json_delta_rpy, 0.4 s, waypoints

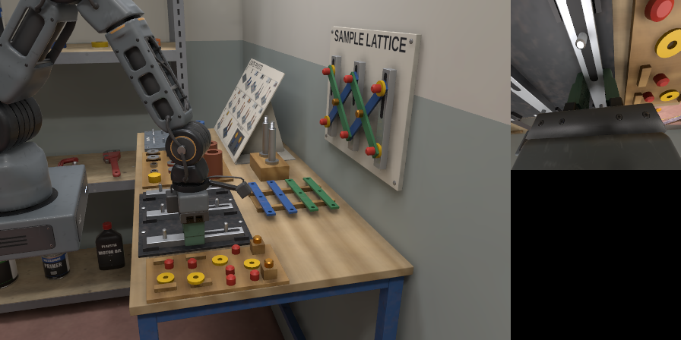R 397 -147 21, 0 0 -100, -5 -100 0, 25. Base. Camera 298 -921 440, 26 90 -34, 96 -28 0

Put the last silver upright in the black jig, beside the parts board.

{"arm": {"rotation": {"roll": 0.0, "pitch": 0.1, "yaw": 0.0}, "grip": 0.43}}
